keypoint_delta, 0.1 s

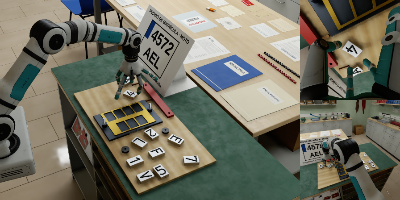R -69 1080 1472, 0 100 0, -64 0 77, 79, tips 0 -47 147, 113 -37 129, 28 38 147, -28 38 147, -112 -37 129. Base. Camera 1990, 1 62 79, 100 -1 0

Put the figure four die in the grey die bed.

R500504499497499504503499498t500502500i500500500m499499500r501499500l500500500 B500500500
